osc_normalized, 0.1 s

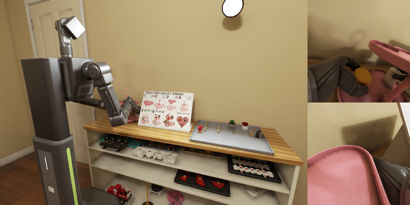R 571 -161 67, 53 49 -69, 58 -80 -13, 37, tips 13 15 104, 20 64 105, 5 65 105, -9 36 47, -18 35 43. L 562 -9 61, 5 -86 -50, -100 -7 3, 41, tips 12 -11 104, 20 -65 105, 5 -64 105, -9 -36 47, -18 -35 42. Base. Camera -625 -836 463, 90 38 -22, 39 -92 -2

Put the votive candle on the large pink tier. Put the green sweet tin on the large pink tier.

[-0.006, -0.001, -0.016, 0.000, 0.000, 0.000, 0.45, 0.000, 0.000, 0.000, 0.000, 0.000, 0.000, 0.000, 0.000, 0.000, 0.000, 0.000, 0.000, 0.000, 0.000, 0.000, 0.000, -0.002, -0.010, 0.015, 0.005, 0.000, 0.34, 0.000, 0.000, 0.000, 0.000, 0.000, 0.000, 0.000, 0.000, 0.000, 0.000, 0.000, 0.000, 0.000, 0.000, 0.000, 0.000, 0.000, 0.000]
